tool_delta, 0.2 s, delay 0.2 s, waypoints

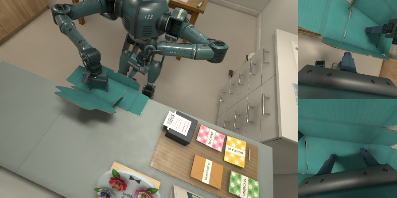R -199 725 442, -1 98 -17, -100 0 8, 78. L -31 692 511, -45 88 -18, -86 -37 36, 0. Base. Camera 741, 9 88 47, 99 -10 0

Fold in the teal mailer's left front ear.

R495500515499499498500 L495460501475484493500 B500500500
